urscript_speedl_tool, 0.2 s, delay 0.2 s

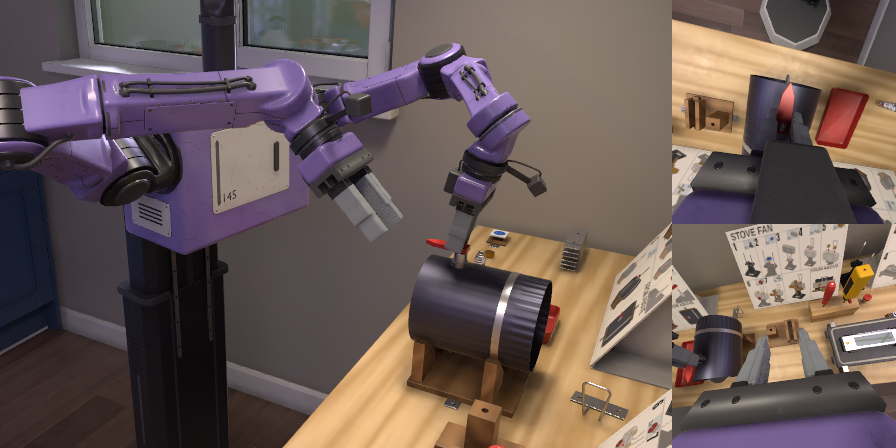R 69 328 826, 63 71 -32, -45 0 -89, 42. L 214 443 1045, -19 98 9, 43 0 90, 21. Base. Camera 686, 1 37 93, 100 -3 0

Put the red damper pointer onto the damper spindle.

speedl(in_tool([0.000, 0.000, 0.000, 0.00, 0.00, 0.00]), a=5) # right
rq_move(141) # right
speedl(in_tool([0.002, 0.000, -0.012, 0.00, 0.00, 0.00]), a=5) # left
rq_move(115) # left
set_base([0.000, 0.000, 0.00])
